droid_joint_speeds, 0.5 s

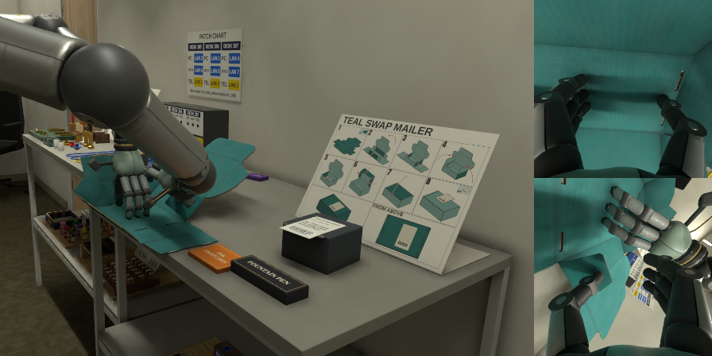R joints 72 56 -104 96 -2 30 26, 569 -85 96, 21 93 -31, -52 38 77, 58, tips 0 -38 145, 23 37 146, 0 37 146, -23 38 147. L joints 96 12 -116 91 -65 6 79, 518 39 19, 0 -1 -100, 0 100 -1, 99, tips 0 59 144, 23 -58 147, 0 -58 147, -23 -57 147. Torso joints 752. Base. Camera 82 -1060 367, 61 76 -22, 78 -62 4

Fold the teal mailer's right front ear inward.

[0.01, 0.44, -0.07, 0.21, -0.06, 0.12, 0.36, 0.53, 0.000, -0.003, 0.000, 0.000, 0.000, 0.000, 0.000, 0.000, 0.000, 0.000, 0.000, 0.000, 0.01, 0.01, 0.00, 0.01, 0.00, 0.00, 0.00, 0.21, 0.000, 0.000, 0.000, 0.000, 0.000, 0.000, 0.000, 0.000, 0.000, 0.000, 0.000, 0.000, -0.004, 0.000, 0.000, 0.000]
